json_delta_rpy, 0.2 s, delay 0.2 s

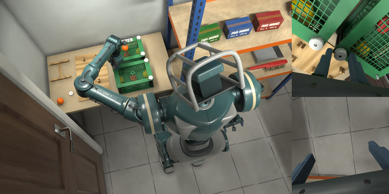R 56 -375 435, -29 -25 -92, -7 97 -24, 110. L 472 331 921, -8 17 -98, -91 -43 0, 33. Base. Camera -309 253 2205, 39 -4 -92, -22 -97 -5

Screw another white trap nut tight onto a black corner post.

{"left": {"position": {"x": -0.1, "y": 0.4, "z": -0.7}, "rotation": {"roll": -3.1, "pitch": -1.3, "yaw": 1.5}}}
